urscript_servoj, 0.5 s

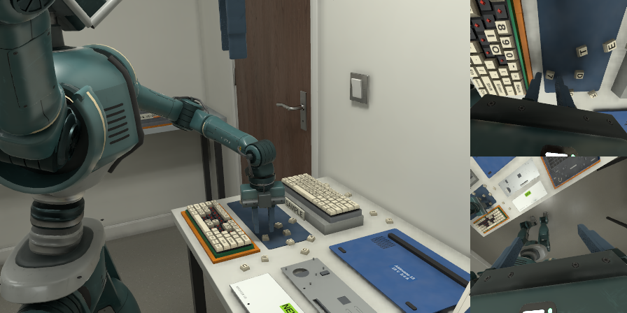R joints 161 49 -121 101 -43 109 -133, 330 -254 552, 0 0 -100, 0 -100 0, 110. L joints 53 44 -79 99 -118 80 -35, 424 200 38, 0 0 -100, 100 -1 0, 28. Torso joints 472. Base. Camera 275 -852 599, 8 94 -32, 99 -10 -6
servoj([2.8114, 0.8489, -2.1086, 1.7577, -0.7454, 1.8959, -2.3153]) # right
rq_move(0) # right
servoj([0.9329, 0.7697, -1.3784, 1.7297, -2.0589, 1.3896, -0.6157]) # left
rq_move(190) # left
set_torso([0.472])
set_base([0.000, 0.000, 0.0000])

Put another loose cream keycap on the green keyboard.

servoj([0.9252, 0.7554, -1.3839, 1.7042, -2.0709, 1.3725, -0.6232]) # left
set_base([0.000, 0.000, -0.0002])
